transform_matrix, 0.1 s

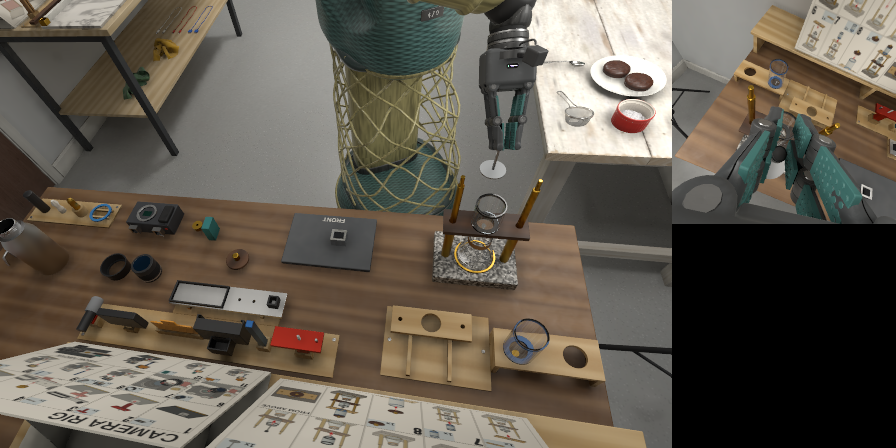R 676 -89 331, 64 -22 -74, -33 -95 0, 14. Camera 1103 -476 846, -57 9 -81, 30 95 -11
matrix: 0.697 -0.325 0.639 0.676 -0.237 -0.946 -0.222 -0.089 0.677 0.003 -0.736 0.331; gripper: 0.014

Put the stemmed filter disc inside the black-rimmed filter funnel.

matrix: 0.693 -0.341 0.635 0.684 -0.249 -0.940 -0.233 -0.100 0.677 0.003 -0.736 0.331; gripper: 0.000
